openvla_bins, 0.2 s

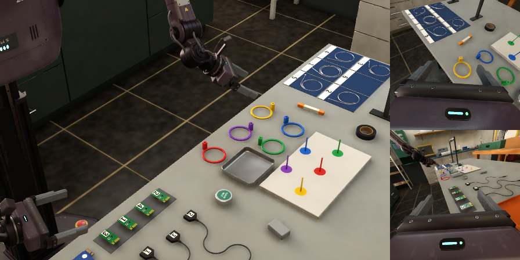R -282 187 1249, 83 -22 50, 53 58 -62, 110. L 166 -143 1696, 80 37 47, 17 61 -77, 110. Camera 1028, -1 -79 -62

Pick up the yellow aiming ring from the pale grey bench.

128 138 136 128 128 128 255 128 138 135 128 128 128 255
